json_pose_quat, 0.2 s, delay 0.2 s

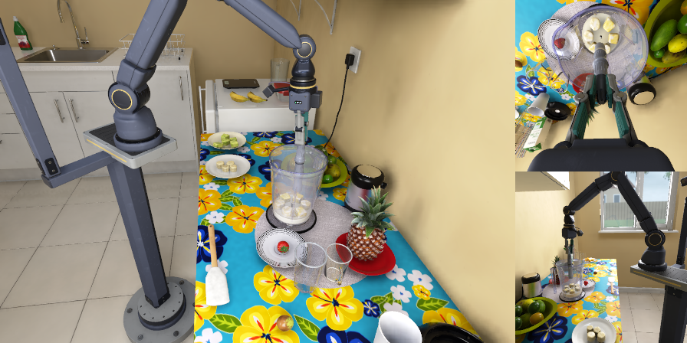R 507 238 291, 8 4 -100, -23 97 2, 14. Camera 829 -411 640, -49 68 -55, 80 60 3
{"arm": {"position": [0.507, 0.238, 0.291], "rotation": [0.041, -0.116, 0.992, 0.014], "gripper": 0.014}}

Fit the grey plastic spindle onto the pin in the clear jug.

{"arm": {"position": [0.501, 0.241, 0.241], "rotation": [0.028, -0.116, 0.993, 0.010], "gripper": 0.000}}
